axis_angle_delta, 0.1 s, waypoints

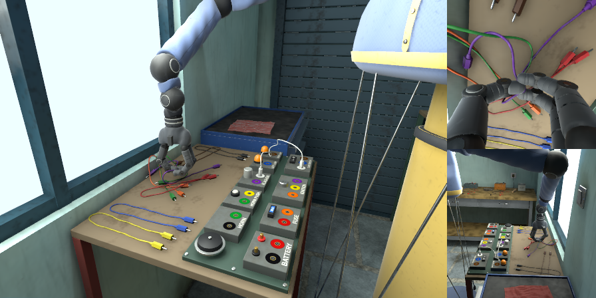R 674 -277 34, 0 0 -100, -96 28 0, 0, tips 0 -5 155, 15 1 158, -15 2 158. Base. Camera 600 581 453, -10 -93 -36, -99 10 1

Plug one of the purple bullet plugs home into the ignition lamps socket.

position: -1.0 0.3 1.1; rotation: -0.49 0.25 -0.83 0.7; gripper: 0.0; thumb: 0.0 1.6 -1.1; index: 0.0 -1.4 -0.8; middle: 0.0 -1.4 -1.0
base: 0.0 0.0 0.0
